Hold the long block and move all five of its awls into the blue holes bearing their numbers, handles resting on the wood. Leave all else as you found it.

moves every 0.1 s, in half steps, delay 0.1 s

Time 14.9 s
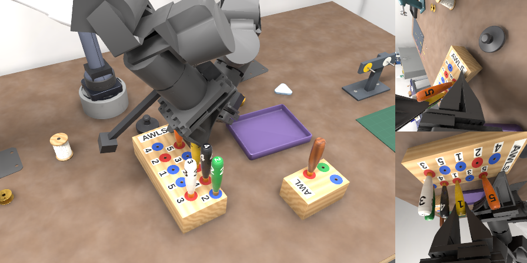C544 R502602346542585532449493586017 L490615370451569447541572556000

R498452499
R498436499
R492424499
R483420501502500501500
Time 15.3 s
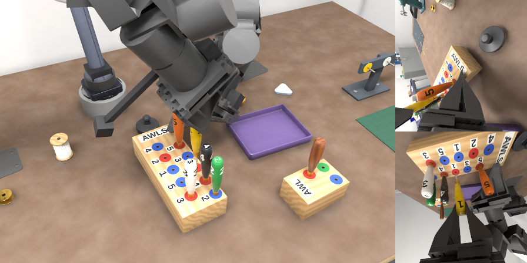C544 R502593346542585532449493586017 L490615370451569447541572556000

R462446500
R446480499
R454510497502498501500
R473528499
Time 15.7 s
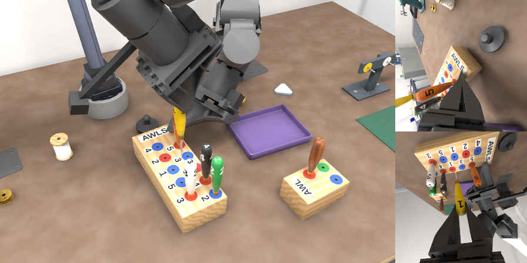C544 R494585346542585533449492586017 L490615370451569447541572556000

R490526499
R496518501
R500508500
hold
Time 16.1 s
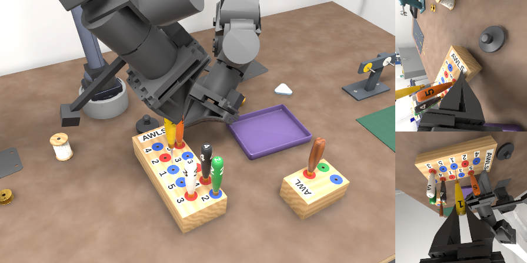C544 R492590346541585534449491585017 L490615370451569447541572556000

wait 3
R501502496
R502508494
R503512497
R503516499
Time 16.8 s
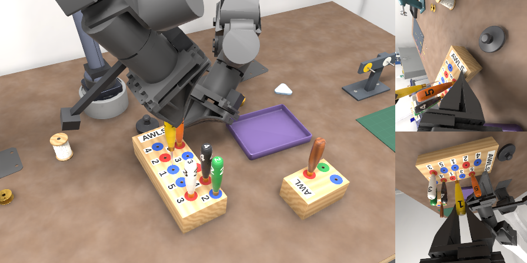C544 R492591345541585534449491585017 L490615370451569447541572556000

R501516498
R501516498
hold
hold
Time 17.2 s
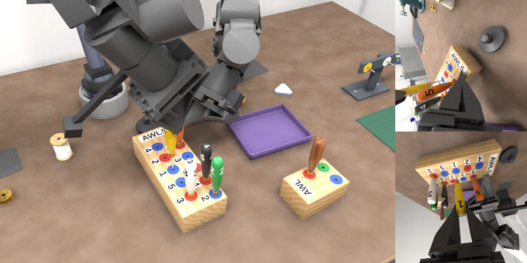C544 R492594345541585534449491585017 L490615370451569447541572556000

hold
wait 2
R502516501
R501530503
R500538500
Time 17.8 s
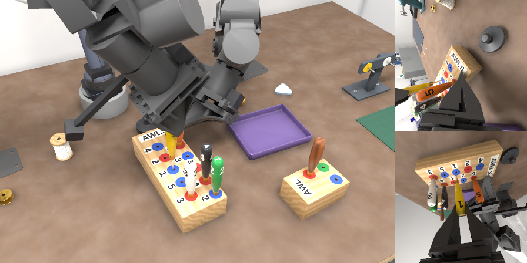C544 R492596345541585534449491585017 L490615370451569447541572556000

R500538500
R499530502
R500520500
R501512498
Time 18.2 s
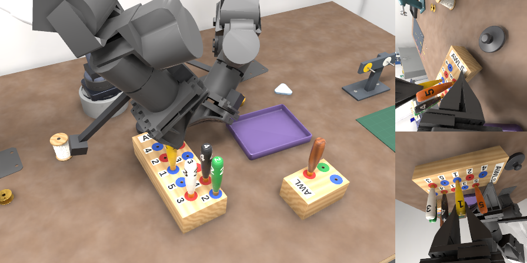C544 R492602345541585534449491585017 L490615370451569447541572556000

R501506498500502500510
R500504500500500500508
hold
hold
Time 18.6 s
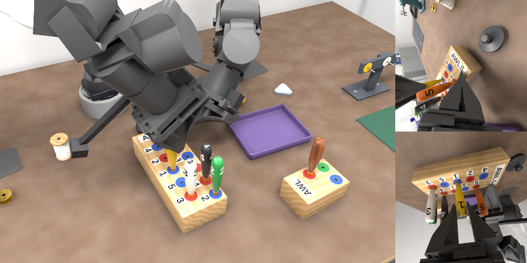C544 R492603345541585534449491585025 L490615370451569447541572556000

hold
hold
hold
hold
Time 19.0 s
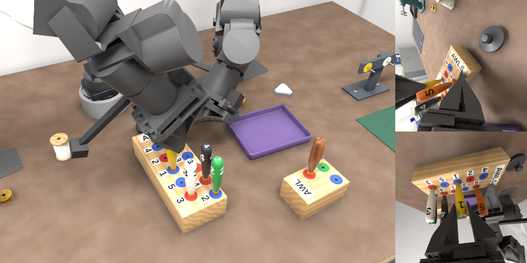C544 R492603345541585534449491585025 L490615370451569447541572556000

hold
hold
R500484500
R501466498
R504442495
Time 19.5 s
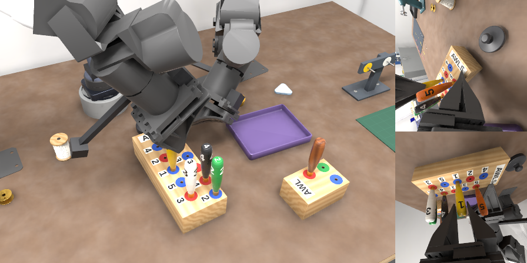C544 R492603345541585534449491585025 L490615370451569447541572556000

R508430490
R521438467499502497500
R531460445
R533488439
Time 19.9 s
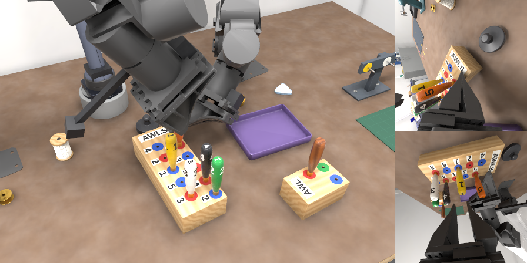C544 R494591342542584533449491586025 L490615370451569447541572556000

R528506448
R519516468
R511516485
hold
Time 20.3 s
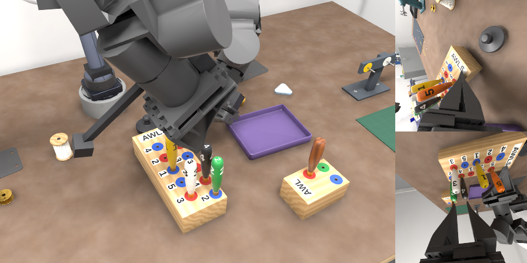C544 R500591333542584533450492586025 L490615370451569447541572556000

R503504499
hold
hold
hold
R501514503
